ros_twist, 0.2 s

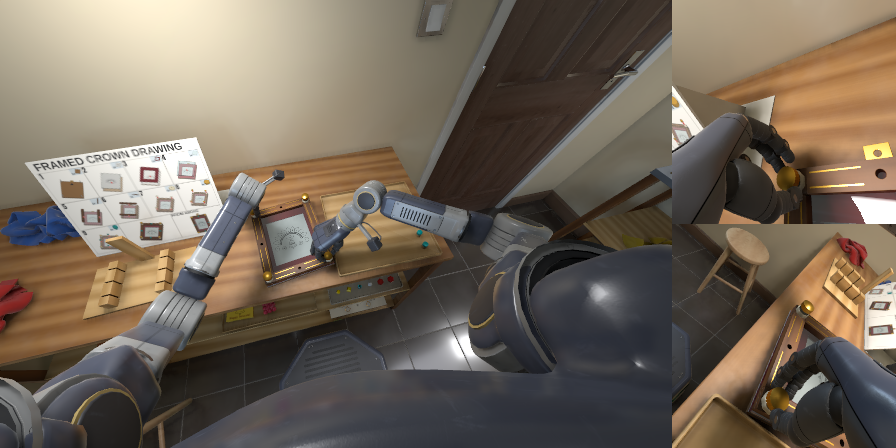R 384 -59 854, 0 0 -100, -10 99 0, 15, tips 12 33 124, 24 64 126, 6 61 125, -10 41 58, -22 41 53. L 598 154 854, 1 0 -100, -86 -52 0, 23, tips 15 -29 125, 23 -69 125, 7 -65 126, -10 -41 66, -21 -39 60. Base. Head -13 57. Camera 103 -17 1467, 52 -12 -84, -22 -97 0

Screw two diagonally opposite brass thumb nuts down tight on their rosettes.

right_twist: {linear: {x: 0.003, y: -0.001, z: -0.020}, angular: {x: 0.00, y: 0.00, z: 0.00}}
right_gripper: {position: 0.000}
right_thumb: {thumb_x: 0.000, thumb_y: 0.000, thumb_z: 0.000}
right_index: {index_x: 0.000, index_y: 0.000, index_z: 0.000}
right_middle: {middle_x: 0.000, middle_y: 0.000, middle_z: 0.000}
right_ring: {ring_x: 0.000, ring_y: 0.003, ring_z: -0.007}
right_little: {little_x: 0.000, little_y: 0.000, little_z: 0.000}
left_twist: {linear: {x: 0.000, y: -0.002, z: 0.003}, angular: {x: 0.00, y: 0.01, z: 0.03}}
left_gripper: {position: 0.005}
left_thumb: {thumb_x: 0.009, thumb_y: -0.093, thumb_z: -0.024}
left_index: {index_x: -0.005, index_y: 0.041, index_z: -0.010}
left_middle: {middle_x: -0.005, middle_y: 0.023, middle_z: -0.016}
left_ring: {ring_x: 0.000, ring_y: 0.000, ring_z: -0.016}
left_little: {little_x: -0.001, little_y: 0.000, little_z: -0.010}
cmd_vel: {linear: {x: 0.000, y: 0.000}, angular: {z: 0.00}}
head: {pan: 0.00, tilt: 0.00}
